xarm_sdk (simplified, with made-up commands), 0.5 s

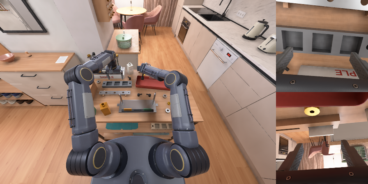R 810 -49 80, 79 0 -61, 1 100 0, 72. L 650 201 96, 0 0 -100, -1 100 0, 110. Base. Head 0 53. Camera 50 0 683, 60 0 -80, 0 -100 0
right.set_servo_cartesian([809.8, -49.2, 80.1, 179.7, 52.2, 179.5])
right.set_gripper_position(556)
left.set_servo_cartesian([650.3, 200.6, 96.5, -180.0, 0.2, -179.5])
left.set_gripper_position(850)
base.move(0.0, 0.0, 0.0)
head.move(0.0, 52.6)

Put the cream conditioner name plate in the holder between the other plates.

right.set_servo_cartesian([824.5, -49.7, 66.2, 179.7, 52.2, 179.4])
left.set_servo_cartesian([650.6, 200.0, 96.5, -180.1, 0.2, -179.4])
head.move(0.1, 52.6)
